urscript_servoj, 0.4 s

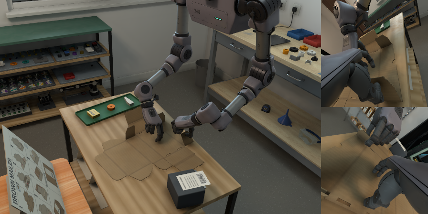R joints -8 -3 74 -141 63 71, 332 -43 798, 16 1 -99, 4 100 2, 70, tips 14 4 124, 24 90 125, 5 89 125, -11 40 66, -27 37 59. L joints -26 0 89 -130 55 87, 242 58 820, 5 -11 -99, -41 90 -12, 27, tips 17 -19 107, 24 -77 110, 5 -43 74, -11 -40 66, -27 -37 60. Torso joints 624. Base. Camera 1105 878 1742, -56 -63 -54, -77 64 4
servoj([-0.1376, -0.0607, 1.2987, -2.4561, 1.0929, 1.2441]) # right
rq_move(68) # right
set_thumb([0.014, 0.004, 0.124]) # right
set_index([0.024, 0.090, 0.125]) # right
set_middle([0.005, 0.089, 0.125]) # right
set_ring([-0.011, 0.040, 0.066]) # right
set_little([-0.027, 0.037, 0.059]) # right
servoj([-0.4496, -0.0067, 1.5559, -2.2635, 0.9522, 1.5173]) # left
rq_move(185) # left
set_thumb([0.017, -0.019, 0.107]) # left
set_index([0.024, -0.077, 0.110]) # left
set_middle([0.005, -0.043, 0.074]) # left
set_ring([-0.011, -0.040, 0.066]) # left
set_little([-0.027, -0.037, 0.060]) # left
set_torso([0.624])
set_base([0.000, 0.000, 0.0000])

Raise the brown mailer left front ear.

servoj([-0.1328, -0.0601, 1.2522, -2.4281, 1.0688, 1.2093]) # right
rq_move(109) # right
set_thumb([0.017, 0.012, 0.125]) # right
set_index([0.025, 0.092, 0.126]) # right
set_little([-0.027, 0.038, 0.059]) # right
servoj([-0.4169, -0.0761, 1.4243, -2.2745, 0.8839, 1.4265]) # left
rq_move(183) # left
set_thumb([0.017, -0.018, 0.108]) # left
set_index([0.024, -0.077, 0.109]) # left
set_middle([0.005, -0.044, 0.075]) # left
set_ring([-0.011, -0.040, 0.065]) # left
set_little([-0.027, -0.038, 0.060]) # left
set_base([0.000, 0.000, 0.0002])
